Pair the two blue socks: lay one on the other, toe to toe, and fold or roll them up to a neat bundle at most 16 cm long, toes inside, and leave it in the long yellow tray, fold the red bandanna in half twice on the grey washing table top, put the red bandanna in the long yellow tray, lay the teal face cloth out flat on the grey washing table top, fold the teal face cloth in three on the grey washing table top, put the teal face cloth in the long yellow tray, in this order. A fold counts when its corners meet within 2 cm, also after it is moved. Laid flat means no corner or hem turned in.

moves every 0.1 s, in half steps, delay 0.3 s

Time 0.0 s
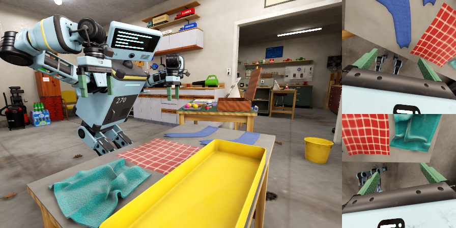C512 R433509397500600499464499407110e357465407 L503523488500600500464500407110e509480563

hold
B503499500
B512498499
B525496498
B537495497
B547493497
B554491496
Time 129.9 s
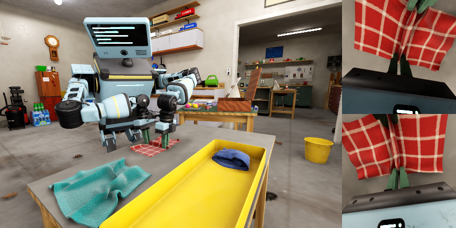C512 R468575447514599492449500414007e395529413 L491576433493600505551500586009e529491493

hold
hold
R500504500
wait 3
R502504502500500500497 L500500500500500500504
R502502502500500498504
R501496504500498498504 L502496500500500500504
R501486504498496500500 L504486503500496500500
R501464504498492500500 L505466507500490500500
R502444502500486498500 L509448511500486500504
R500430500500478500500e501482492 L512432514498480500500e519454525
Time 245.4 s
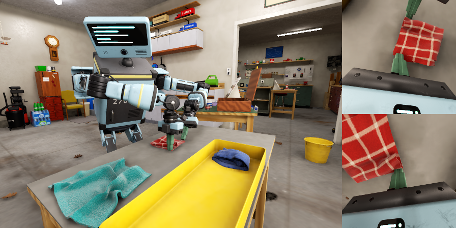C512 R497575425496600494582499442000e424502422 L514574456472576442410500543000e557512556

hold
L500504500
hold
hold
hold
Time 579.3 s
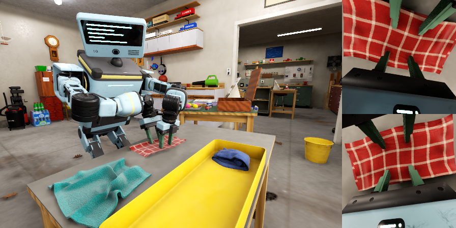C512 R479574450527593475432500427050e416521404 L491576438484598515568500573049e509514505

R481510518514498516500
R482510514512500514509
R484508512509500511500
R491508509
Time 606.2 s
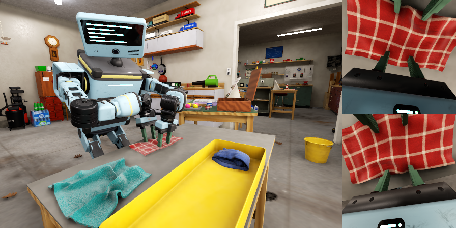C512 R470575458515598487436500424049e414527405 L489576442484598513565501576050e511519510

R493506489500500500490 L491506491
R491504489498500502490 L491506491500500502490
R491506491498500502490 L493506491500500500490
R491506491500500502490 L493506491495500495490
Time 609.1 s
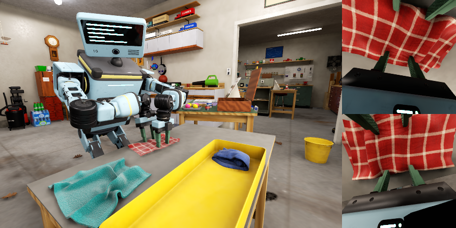C512 R469575458516598486435500424052e413527405 L488576441495600505565500576052e513519512

hold
hold
hold
R500496500 L500498500
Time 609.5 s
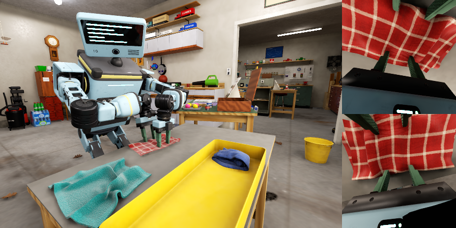C512 R470575458516598486435500424052e414527405 L489576442495600505565500576052e513519513

R500488500500500500497 L500490500502500500497
R500476498500498500500 L502478500500498500500
R501470496500492500490 L506468503500494502495
R504470484500480498495 L514470512501480504500
R508476473500466498490 L526476520503464508488
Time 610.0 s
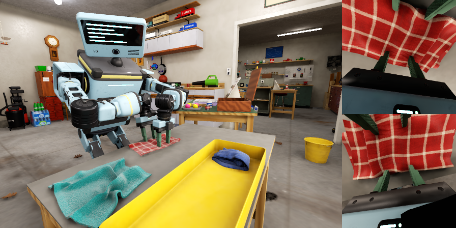C512 R470574458516598486435500424052e414527405 L489575442495600505565499576049e513518513

R512482459501450496500 L535482527503450510500
R515486454503438496486 L542486532502440512489
R519492454503436496500e459474464 L540492532502438512500
R526498457501438494491e469478474 L534498529503440510491
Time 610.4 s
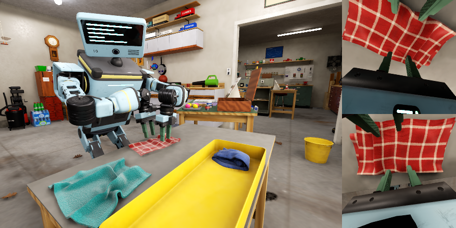C512 R470567455519598489447500415035e412523402 L492569444491599505553501585032e516517516

R534506462499444496500 L526504528503444506500
R539510467499448496495 L521510525503446505495e514506542
R540512471499450496500 L517510523502450502500
R538514473498454498495 L513512522502456502495
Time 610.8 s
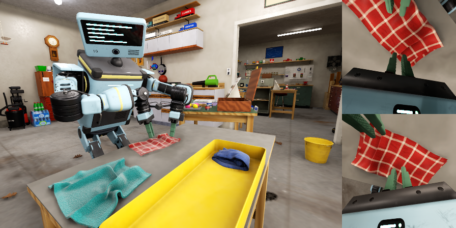C512 R475566445525597500491502400011e404518394 L500567451482598500510502600012e521519527

R529510482498466498500 L510510518502468502500
R520506489498478498500 L507504509500480502500
L503502505500490500500
R502502498500496500500
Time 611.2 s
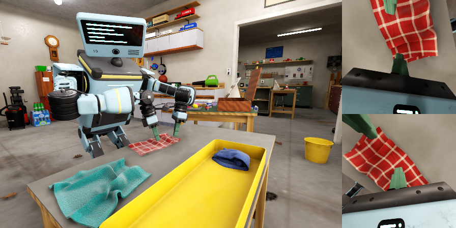C512 R483568439525596508527501404000e404517394 L504569457480598494472500596000e524521536

L500502502500498500500
L500500500
R500500500
hold
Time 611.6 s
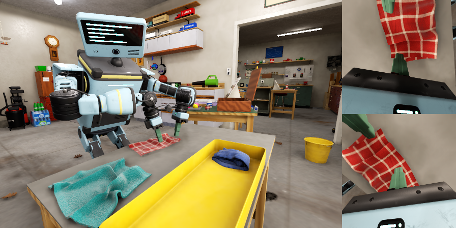C512 R486569437525596510537500407000e405517395 L505570458481598492463500593000e524521538

L500502500
R500504500 L498506500
R500508500 L496510499
R500516500 L494516497
R502520498 L494522497
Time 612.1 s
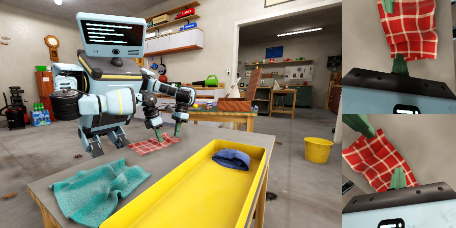C512 R486569437525596510537500407000e405517395 L505570458481598492462500593000e524521539

R502520500 L494522497
R500516500 L496518497
R500512500 L498512500
R500508498 L500506500
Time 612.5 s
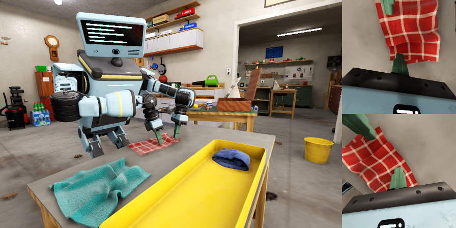C512 R486572437525596510537500407000e405518395 L504573458481598492462500593000e524523538

hold
L500504500
hold
hold
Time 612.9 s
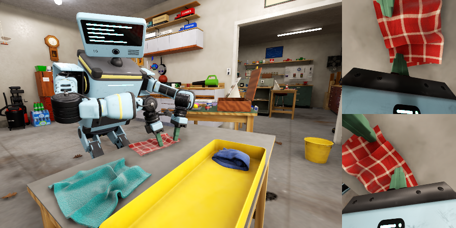C512 R486574437525596510537500407000e405520395 L503576457481598492462500593000e523524538

L502504502
R500506500 L505504507
L509506511
L510506518
L513506522502500500500
L515508522
L515508524
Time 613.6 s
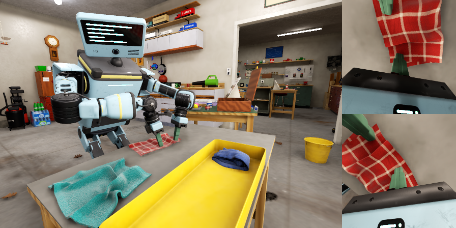C512 R486574437525596510537500407000e405520395 L504576458481598492462500593000e523524539

L515510526
L515510524
L513510524
L511510520
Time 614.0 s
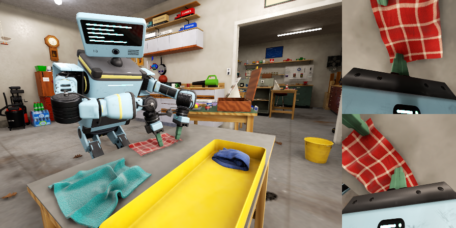C512 R486574437525596510537500407000e405520395 L507576463480598492462500593000e524524543

L510510518
L508510513
hold
hold
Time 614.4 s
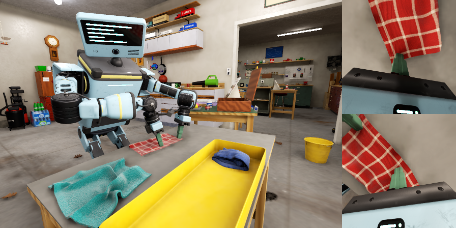C512 R486574437526596510537500407000e405520395 L509576466480598492463500593000e525524548

hold
L500508502
L498508498
L497506495
L495504495
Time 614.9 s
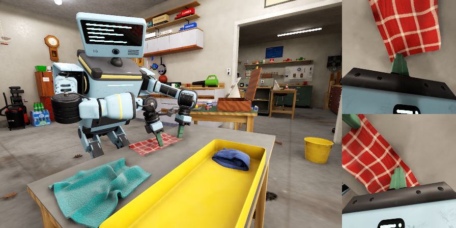C512 R486574437526596511538500407000e405520395 L509576467480598492463501593000e525524549

hold
hold
hold
R498500498 L498498500
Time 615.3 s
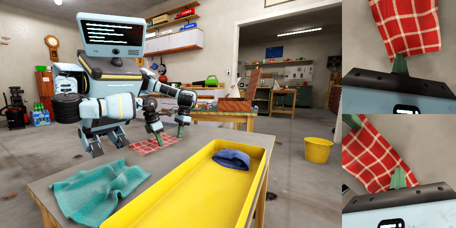C512 R486574437525596510537500407000e405520395 L509576467481598492462500593000e525524547

R498492498 L498490498
R494480501500506500500 L495478493500506500500
R485470504500514500510 L490470486500512498510
R466470509502532502509 L482470473500524498509
R447474515503548506513 L475472460501538496513
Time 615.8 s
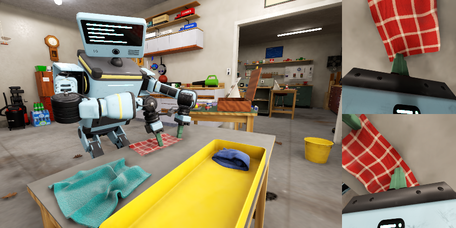C512 R486574437525596510537500407000e404520395 L508575466481598493462499593000e525524547

R435478517503560506500 L468476453501548496500
R431480519503566506507 L463478448499552496515
R439486520505560507500e487502494 L457484448501552494500
R449490517505554505505e492502497 L453492447501550494521
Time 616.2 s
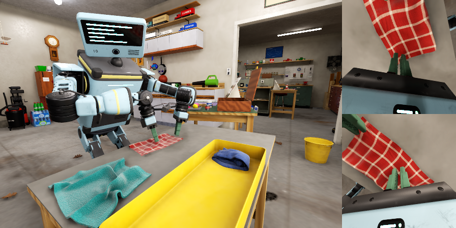C512 R479568439525597506516502401015e401518393 L505569461481598496480500598008e524521539

R462496513503544505500 L449498446501546496500
R472502512503536505504 L445504448501544496519
R478502513501534504500 L443506448501542494500e457486431
R478502511501534504505 L442508450501542494505e455484435
